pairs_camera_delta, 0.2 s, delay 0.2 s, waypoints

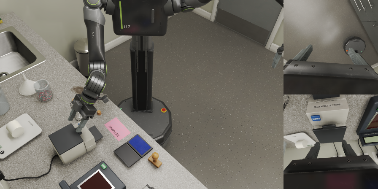R -289 127 1110, -49 80 33, 60 59 -54, 66. L 612 -122 1063, 0 67 74, -100 -3 4, 110. Camera 1073, -1 -67 -74

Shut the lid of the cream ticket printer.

R: position x=+25 y=-55 z=-30 rotation rx=-0.1 ry=-0.3 rz=-0.1 grip=+44 | L: position x=+0 y=-1 z=+1 rotation rx=-0.1 ry=+0.0 rz=-0.1
